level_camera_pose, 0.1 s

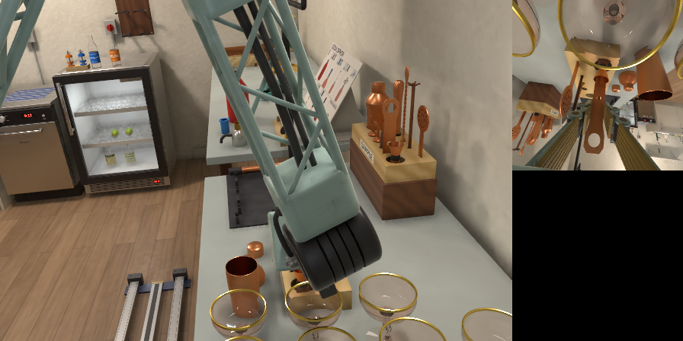R 37 469 719, -7 51 86, -100 0 -8, 29. Camera 613, -4 43 90, 100 8 0
R509617430493551586400500492029

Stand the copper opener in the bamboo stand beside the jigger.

R509619430493550586400499492014
